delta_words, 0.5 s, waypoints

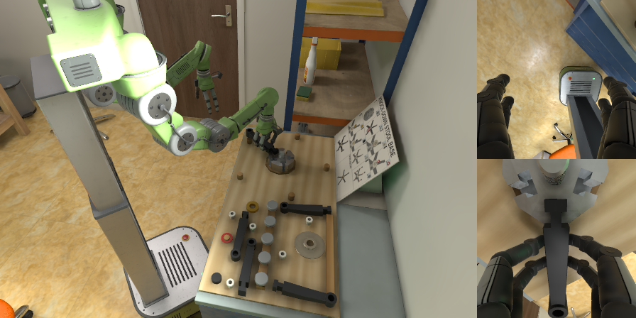R 103 925 1049, 1 100 1, -73 1 -68, 24, tips 18 -19 146, 18 21 146, -18 20 146, -18 -19 145. L -169 828 1248, 0 100 0, 48 0 -88, 126, tips 18 74 147, 18 -74 147, -18 -74 147, -18 74 147. Base. Camera 991, -1 70 72, 100 2 0

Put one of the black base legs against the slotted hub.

R right 2 down 12 away 2 cw 2 close 15t500531483i500457474m500458475r500540476 L right 0 tipaway 0i500500500m500500500 B500500500
